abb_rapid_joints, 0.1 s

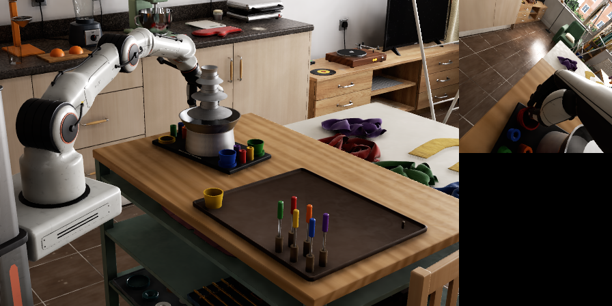R joints -13 68 38 -31 55 18, 896 164 930, -12 2 -99, 97 -20 -12, 0, tips 21 55 176, 34 75 178, 9 78 177, -14 61 79, -31 59 72. Torso joints 595. Base. Camera -938 -1165 1703, 78 51 -37, 55 -84 0
MoveAbsJ [-12.7,67.8,38.3,-31.4,55.0,18.3], vmax, fine, tool0;
g_MoveTo 0.0;
Set_thumb [20.9,55.2,176.2];
Set_index [34.0,75.1,177.8];
Set_middle [8.6,77.7,177.4];
Set_ring [-14.1,61.1,79.4];
Set_little [-31.4,59.4,72.2];
Set_torso [595.0];
Set_base [0.0,0.0,0.0];

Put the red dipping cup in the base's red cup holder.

MoveAbsJ [-12.7,66.8,38.0,-31.5,56.5,17.4], vmax, fine, tool0;
g_MoveTo 8.3;
Set_thumb [20.9,49.2,176.2];
Set_index [34.0,82.1,177.8];
Set_middle [8.6,83.7,177.4];
Set_ring [-14.1,60.1,81.4];
Set_little [-31.4,58.4,74.2];
Set_base [0.2,0.0,0.0];
